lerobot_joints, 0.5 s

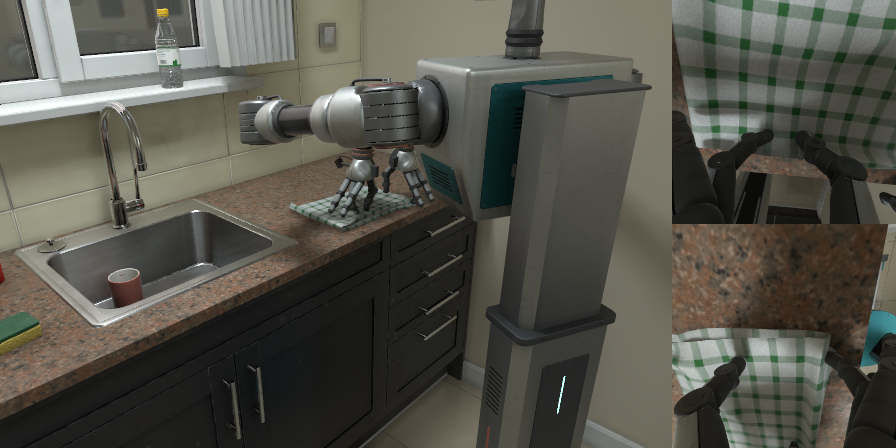R joints 83 19 -103 97 77 -72 -124, 596 -42 194, 9 4 -100, -90 -42 -10, 90, tips 0 -54 145, 23 103 129, 0 54 146, -23 98 133. L joints 80 30 -95 92 -100 83 -1, 514 122 203, -1 3 -100, 43 -90 -3, 24, tips 0 22 145, 23 -103 129, 0 -20 147, -23 -103 129. Torso joints 781. Base. Camera -783 679 750, 86 -32 -39, -35 -94 -2
{"right_j1.pos": 83.1, "right_j2.pos": 18.7, "right_j3.pos": -103.3, "right_j4.pos": 97.3, "right_j5.pos": 76.6, "right_j6.pos": -72.4, "right_j7.pos": -123.5, "right_grip.pos": 72, "right_thumb_x.pos": 0.0, "right_thumb_y.pos": -54.3, "right_thumb_z.pos": 145.3, "right_index_x.pos": 23.0, "right_index_y.pos": 102.6, "right_index_z.pos": 129.0, "right_middle_x.pos": 0.0, "right_middle_y.pos": 53.6, "right_middle_z.pos": 146.3, "right_ring_x.pos": -23.0, "right_ring_y.pos": 98.1, "right_ring_z.pos": 133.2, "left_j1.pos": 79.6, "left_j2.pos": 30.1, "left_j3.pos": -94.7, "left_j4.pos": 92.2, "left_j5.pos": -99.5, "left_j6.pos": 82.6, "left_j7.pos": -1.3, "left_grip.pos": 19, "left_thumb_x.pos": 0.0, "left_thumb_y.pos": 21.7, "left_thumb_z.pos": 145.4, "left_index_x.pos": 23.0, "left_index_y.pos": -102.7, "left_index_z.pos": 129.1, "left_middle_x.pos": 0.0, "left_middle_y.pos": -19.6, "left_middle_z.pos": 146.8, "left_ring_x.pos": -23.0, "left_ring_y.pos": -102.7, "left_ring_z.pos": 128.8, "t1.pos": 781.0, "forward.pos": 0.0, "left.pos": 0.0, "turn_left.pos": 0.0}

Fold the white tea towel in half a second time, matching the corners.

{"right_j1.pos": 82.8, "right_j2.pos": 18.8, "right_j3.pos": -103.6, "right_j4.pos": 97.4, "right_j5.pos": 75.8, "right_j6.pos": -71.8, "right_j7.pos": -123.3, "right_grip.pos": 74, "right_thumb_x.pos": 0.0, "right_thumb_y.pos": -54.7, "right_thumb_z.pos": 145.2, "right_index_x.pos": 23.0, "right_index_y.pos": 102.8, "right_index_z.pos": 128.7, "right_middle_x.pos": 0.0, "right_middle_y.pos": 56.2, "right_middle_z.pos": 146.7, "right_ring_x.pos": -23.0, "right_ring_y.pos": 101.8, "right_ring_z.pos": 129.6, "left_j1.pos": 78.3, "left_j2.pos": 30.3, "left_j3.pos": -95.1, "left_j4.pos": 91.5, "left_j5.pos": -100.4, "left_j6.pos": 81.3, "left_j7.pos": -2.0, "left_grip.pos": 19, "left_thumb_x.pos": 0.0, "left_thumb_y.pos": 21.7, "left_thumb_z.pos": 145.5, "left_index_x.pos": 23.0, "left_index_y.pos": -102.8, "left_index_z.pos": 129.3, "left_middle_x.pos": 0.0, "left_middle_y.pos": -19.7, "left_middle_z.pos": 147.0, "left_ring_x.pos": -23.0, "left_ring_y.pos": -102.8, "left_ring_z.pos": 128.7, "t1.pos": 780.7, "forward.pos": -0.1, "left.pos": 0.0, "turn_left.pos": 0.0}
